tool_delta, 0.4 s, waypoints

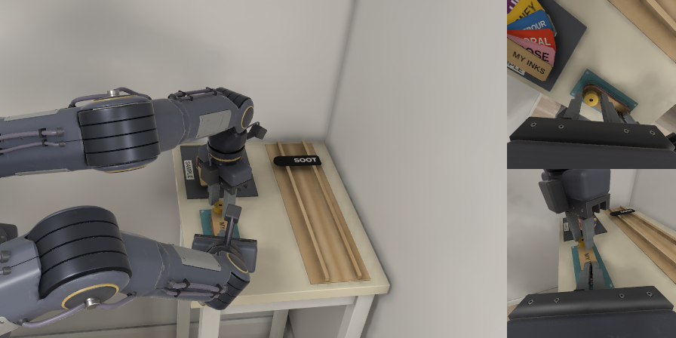R 27 784 810, 3 45 89, 100 0 -4, 4. L 13 779 894, 0 100 0, 64 0 -77, 34. Base. Camera 825, 6 61 79, 99 -10 0

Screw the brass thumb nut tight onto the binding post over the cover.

R498500501500500500503 L500500500500500500481
